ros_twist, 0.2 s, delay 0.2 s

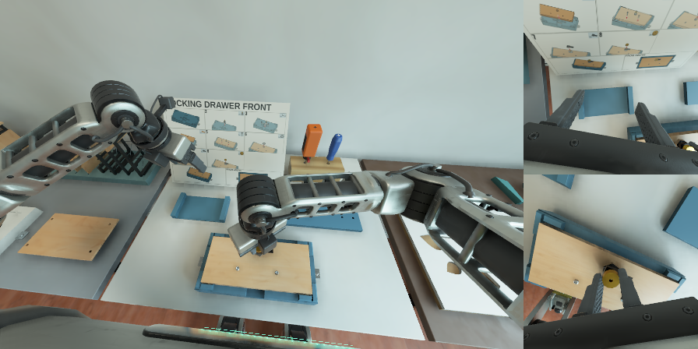R 265 28 94, 0 0 -100, 61 -79 0, 25. L 426 234 196, 33 -10 -94, -29 -96 0, 80. Base. Camera 117 7 533, 65 6 -76, 9 -100 0

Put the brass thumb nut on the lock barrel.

right_twist: {linear: {x: -0.002, y: -0.001, z: -0.003}, angular: {x: 0.00, y: -0.02, z: -2.07}}
right_gripper: {position: 0.000}
left_twist: {linear: {x: 0.000, y: 0.000, z: 0.000}, angular: {x: 0.00, y: 0.00, z: 0.00}}
left_gripper: {position: 0.080}
cmd_vel: {linear: {x: 0.000, y: 0.000}, angular: {z: 0.00}}
